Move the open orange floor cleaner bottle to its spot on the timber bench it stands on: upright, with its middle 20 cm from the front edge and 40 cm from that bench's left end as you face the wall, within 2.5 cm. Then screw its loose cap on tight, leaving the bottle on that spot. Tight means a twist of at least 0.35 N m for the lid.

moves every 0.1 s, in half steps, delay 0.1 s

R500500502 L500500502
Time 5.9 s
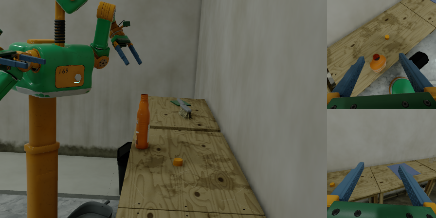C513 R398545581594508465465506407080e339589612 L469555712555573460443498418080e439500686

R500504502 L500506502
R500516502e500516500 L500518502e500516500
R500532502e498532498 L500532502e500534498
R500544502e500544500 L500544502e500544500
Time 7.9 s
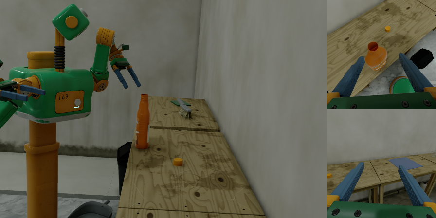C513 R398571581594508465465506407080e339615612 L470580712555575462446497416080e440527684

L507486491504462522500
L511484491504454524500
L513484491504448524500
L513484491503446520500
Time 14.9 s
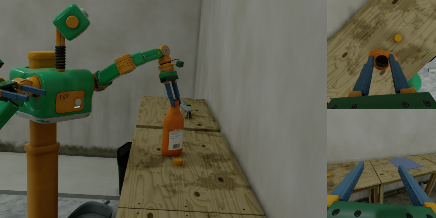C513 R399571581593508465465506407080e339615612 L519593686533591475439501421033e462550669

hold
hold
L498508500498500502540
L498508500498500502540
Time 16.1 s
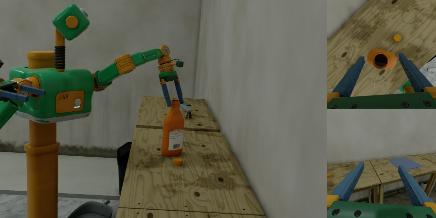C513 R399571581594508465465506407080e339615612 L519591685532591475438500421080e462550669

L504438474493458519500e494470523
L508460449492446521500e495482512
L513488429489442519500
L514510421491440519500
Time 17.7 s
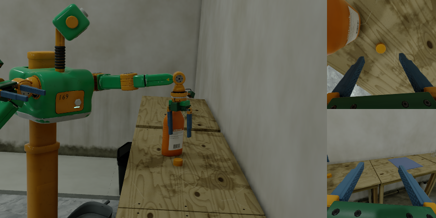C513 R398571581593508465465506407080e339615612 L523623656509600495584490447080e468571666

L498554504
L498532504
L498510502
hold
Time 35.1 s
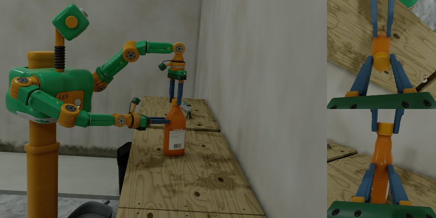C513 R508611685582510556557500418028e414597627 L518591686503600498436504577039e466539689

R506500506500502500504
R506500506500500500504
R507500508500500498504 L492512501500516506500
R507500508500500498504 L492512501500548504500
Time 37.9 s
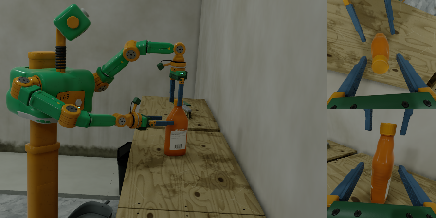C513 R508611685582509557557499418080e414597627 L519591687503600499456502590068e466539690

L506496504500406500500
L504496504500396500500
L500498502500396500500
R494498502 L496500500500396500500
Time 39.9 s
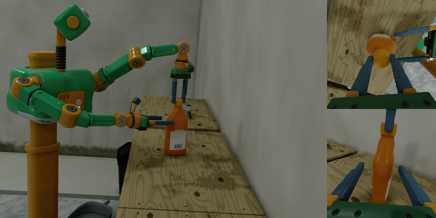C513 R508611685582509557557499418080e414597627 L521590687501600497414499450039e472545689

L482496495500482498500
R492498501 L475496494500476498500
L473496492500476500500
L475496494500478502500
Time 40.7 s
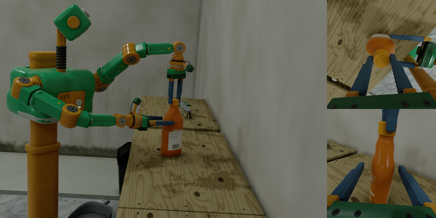C513 R509611686582509557557499418080e414597627 L516590685502600498429500430039e464540683

hold
L496504500
hold
R496498500500500500493
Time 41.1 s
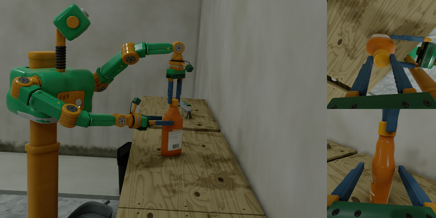C513 R508611686582510557557499418080e415597627 L516590685502600498429500430039e465541683

R496498496 L494508500
R498498494500500500493 L496510500
R500498496 L496510498
R500498498500500500493
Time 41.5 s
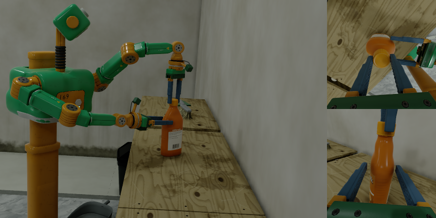C513 R508611685582510557557499418066e415596627 L516590685503600497429500430039e465540683

hold
R498500500500500500493
hold
R496500502500500500493
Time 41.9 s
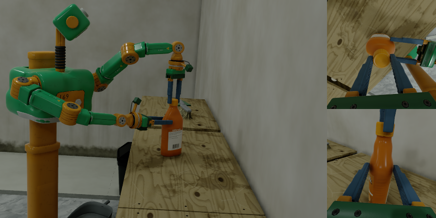C513 R509611685582510557557500418055e415595627 L516590685502600498429500430039e465541683

hold
hold
L498510500500512502500
L498510500500524502500
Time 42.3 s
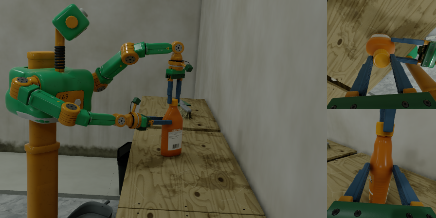C513 R508611684582510557557499418052e415595626 L516590685503600498429500430039e465541683

L496510498500530502500
L496510498500530502500
L494510498500522502500
hold
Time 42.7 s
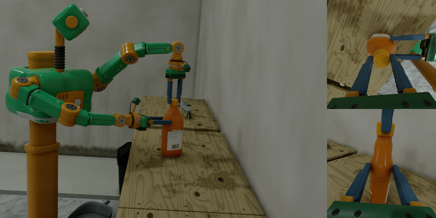C513 R508611684582510556557499418051e415596626 L516590685503600498417502444039e465540684

hold
hold
L496510500500520504500
L494510500500534504500
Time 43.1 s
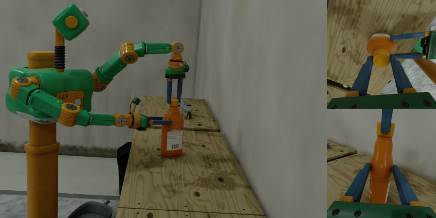C513 R508611684582510556557500418051e415596626 L516590685504600498416502445039e465540683

L494510500500528504500
hold
hold
R502500506500500500528 L492508501
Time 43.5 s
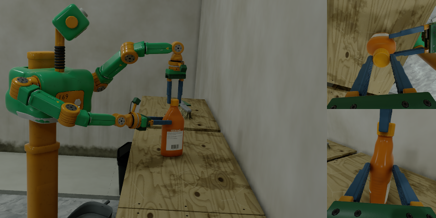C513 R508611684582510556557500418051e415596626 L517590685504600498409503458038e465540684

L492506501
L492502501
R494498502 L494500500
R479498494 L490496501
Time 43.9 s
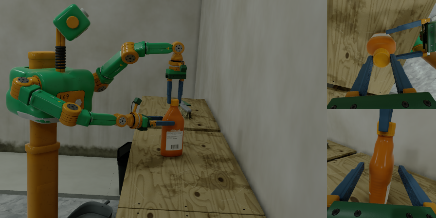C513 R509611685582510556557500418080e415596627 L517591685503600498408502460038e464540684

R465498487 L490494501
R456498479 L494494504
R452498478500498500500 L501494508
R454498477 L505494510
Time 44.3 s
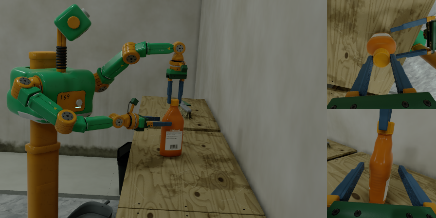C513 R504611681582510556556500417080e408605621 L517590685501600498408500460038e466540685

R456498479 L507496512
R458500481 L507496512
R463500485 L505496510
R469500486 L500498506
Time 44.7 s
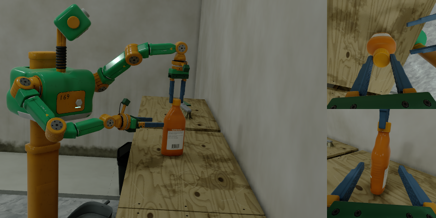C513 R497611676582510556557500418080e403609617 L519590687501600498408500460038e468542687

R473498490 L496502502
R481498493 L496502500
hold
hold
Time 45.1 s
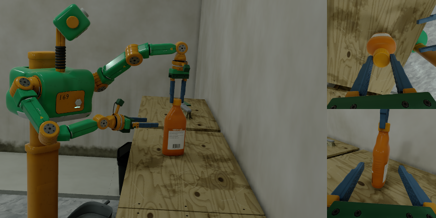C513 R492611673582510556557500418080e399611614 L520590688502600498408501460038e469542688

L498502502
hold
hold
hold
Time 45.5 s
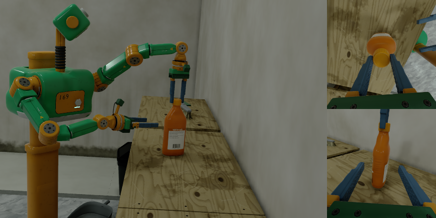C513 R492611673582510557557500418080e399611614 L520590688502600498408501460038e469542688

R500502500
R502502500
hold
hold
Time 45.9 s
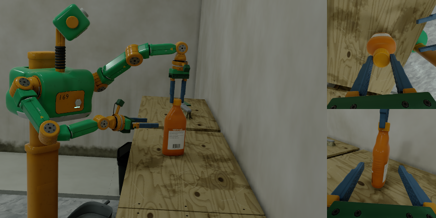C513 R493611673582510557557500418080e399611614 L520590688502600498408501460038e469542688

hold
L498502502500500500540
L498502502500500500540
L498502500500500500533
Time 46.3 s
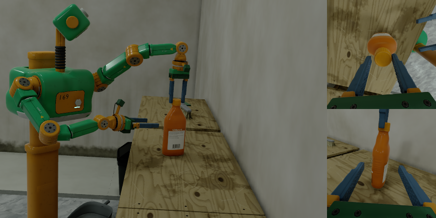C513 R493611673582510557557500418080e399611614 L520591688501600498408501460068e469543688

hold
hold
hold
L494488500500500498500
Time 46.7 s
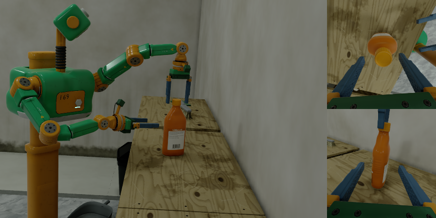C513 R493611673582510557557500418080e399611614 L520591688501600498408501460080e469543688

L494464500498500494500
L486444501497500488500
L466436505497500480500
L448440508494500478500
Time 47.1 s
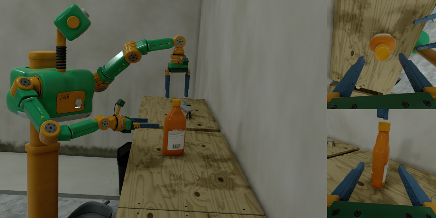C513 R493611673582510557557500418080e399611614 L518581689510599496409508460080e462536687

R494498500 L438450509494500478500
L443462510497500482500
L453474510499500488500
L466482507500500494500
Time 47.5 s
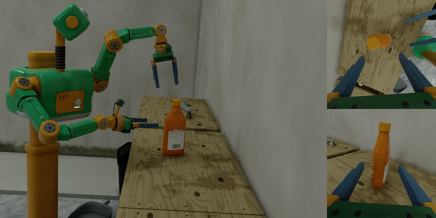C513 R492611673582510557557500418080e399611614 L507572690524597493411519459080e447529684

hold
hold
hold
L496500500
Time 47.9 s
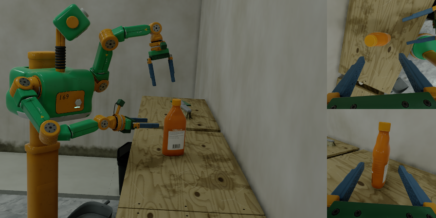C513 R493611673582510557557500418080e400611614 L505571691525596493411521459080e442528683

hold
L494498500
L496496500
hold
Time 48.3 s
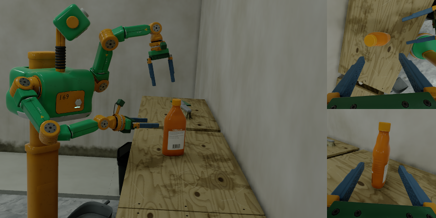C513 R493611673582510557557500418080e399611614 L504571691525597493411520460080e442528683

hold
hold
hold
hold
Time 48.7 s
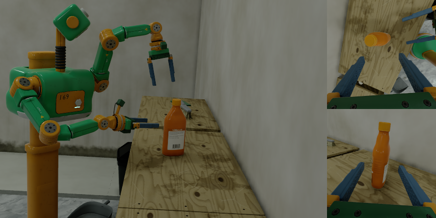C513 R493611673582510557557500418080e399611614 L504570691525597493411520460080e442528683

hold
hold
hold
hold
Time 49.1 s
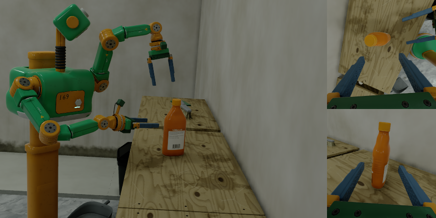C513 R493611673582510557557500418080e399611614 L504570691525597493411520460080e442528683

done
